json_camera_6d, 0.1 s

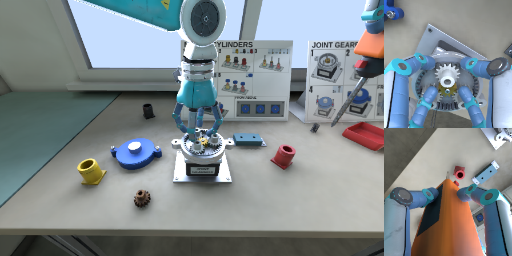R 243 -123 169, 0 82 57, 1 -57 82, 35, tips 0 -24 122, 23 0 122, 0 24 122, -25 0 122. L 12 5 351, 1 82 58, 25 -56 79, 45, tips 0 29 123, 30 0 123, 0 -29 123, -29 0 123. Base. Head 0 35. Camera 1160, 0 -82 -58
{"right": {"position": [0.243, -0.123, 0.169], "rotation": [-1.000, -0.001, 0.006, 0.006, -0.574, 0.819], "gripper": 0.035, "thumb": [0.000, -0.024, 0.122], "index": [0.023, 0.000, 0.122], "middle": [0.000, 0.024, 0.122], "ring": [-0.025, 0.000, 0.122]}, "left": {"position": [0.012, 0.005, 0.351], "rotation": [-0.968, -0.139, 0.211, 0.253, -0.562, 0.788], "gripper": 0.045, "thumb": [0.000, 0.029, 0.123], "index": [0.030, 0.000, 0.123], "middle": [0.000, -0.029, 0.123], "ring": [-0.029, 0.000, 0.123]}, "base": [0.000, 0.000, 0.000], "head": [0.001, 0.613]}

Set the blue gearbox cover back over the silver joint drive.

{"right": {"position": [0.243, -0.124, 0.168], "rotation": [-1.000, -0.001, 0.006, 0.006, -0.574, 0.819], "gripper": 0.020, "thumb": [0.000, 0.002, 0.108], "index": [-0.012, -0.001, 0.099], "middle": [0.000, -0.012, 0.098], "ring": [0.012, -0.001, 0.097]}, "left": {"position": [0.012, 0.004, 0.350], "rotation": [-0.967, -0.139, 0.211, 0.253, -0.562, 0.787], "gripper": 0.045, "thumb": [0.000, 0.029, 0.123], "index": [0.030, 0.000, 0.123], "middle": [0.000, -0.029, 0.123], "ring": [-0.030, 0.000, 0.123]}, "base": [0.000, 0.000, 0.000], "head": [0.004, 0.612]}
